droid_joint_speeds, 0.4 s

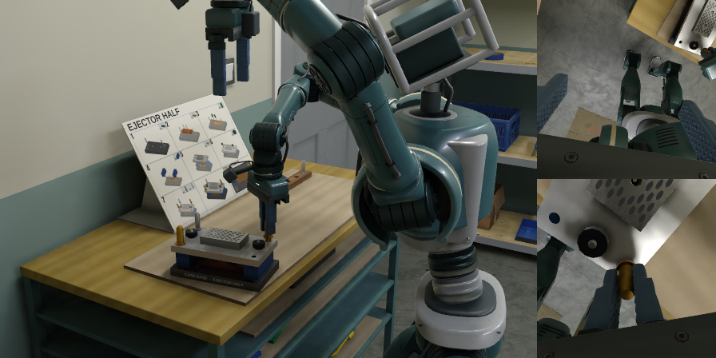R joints 107 21 -104 113 -78 77 -135, 360 -30 117, 0 0 -100, 70 -72 0, 14. L joints -15 147 54 79 145 -115 38, 347 231 496, 0 0 -100, 0 -100 0, 110. Torso joints 413. Base. Camera -13 1266 713, 26 -91 -34, -96 -27 0

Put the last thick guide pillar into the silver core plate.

[-0.05, -0.01, -0.03, 0.00, -0.06, -0.03, 0.01, 1.00, 0.00, 0.00, 0.00, -0.01, 0.00, 0.00, 0.00, 0.00, -0.001, 0.000, 0.000, 0.000]
